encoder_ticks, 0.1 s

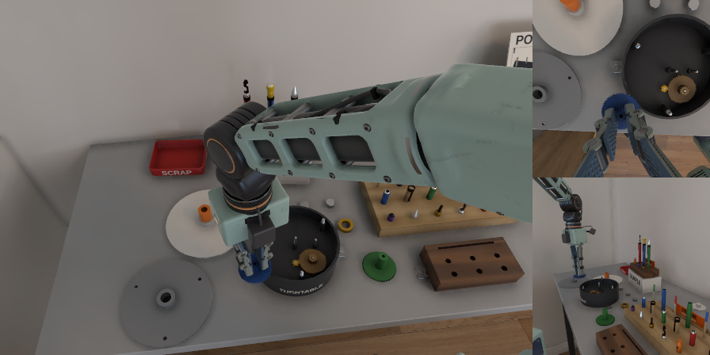R joints -22 8 -22 117 3 55 22, 420 13 117, 0 -1 -100, -39 -92 1, 14. Torso joints 243. Base. Camera 183 225 695, 45 -47 -76, -73 -68 -2
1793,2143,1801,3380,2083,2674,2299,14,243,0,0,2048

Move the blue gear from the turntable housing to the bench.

1774,2191,1825,3388,2107,2619,2326,0,243,0,0,2048
